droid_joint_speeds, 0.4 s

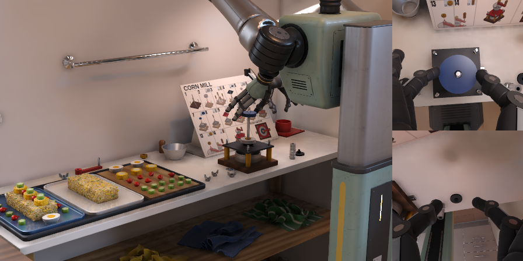R joints 110 38 -130 90 -72 28 -125, 509 -298 157, -26 4 -96, -16 -99 0, 42, tips 0 -31 145, 23 102 129, 0 29 147, -23 100 132. L joints 120 -6 -114 131 -70 -19 -53, 412 -23 207, 52 -6 -85, -13 -99 -2, 50, tips 0 35 145, 23 -79 145, 0 -32 146, -23 -78 145. Torso joints 757. Base. Camera -1203 1620 748, 73 -63 -26, -65 -76 0

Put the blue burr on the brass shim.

[0.00, 0.00, 0.00, -0.01, 0.00, 0.00, -0.01, 0.67, 0.000, 0.000, 0.000, 0.000, 0.000, 0.000, 0.000, 0.000, 0.000, 0.000, 0.000, 0.000, -0.33, -0.17, -0.31, -0.18, 0.08, -0.35, 0.00, 0.79, 0.000, -0.003, -0.001, 0.000, 0.000, 0.000, 0.000, 0.003, -0.002, 0.000, 0.000, 0.000, 0.000, 0.000, 0.000, 0.000]
